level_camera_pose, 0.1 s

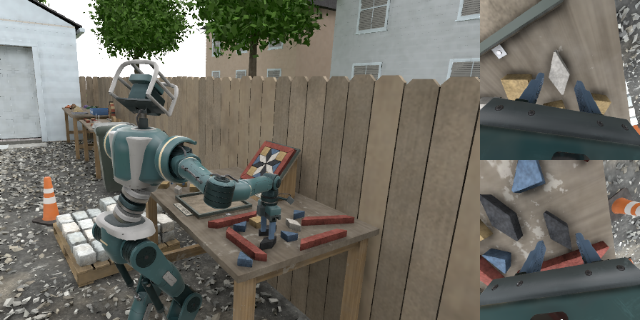R 127 561 1163, -1 100 0, 38 0 -93, 58. L -340 563 1776, 0 100 1, -99 0 12, 59. Base. Camera 623, 1 23 97, 100 -3 0
R532640541499600500538500407058 L415641694500600501401500512059 B500500500

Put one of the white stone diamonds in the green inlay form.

R532641541499600500538500407058
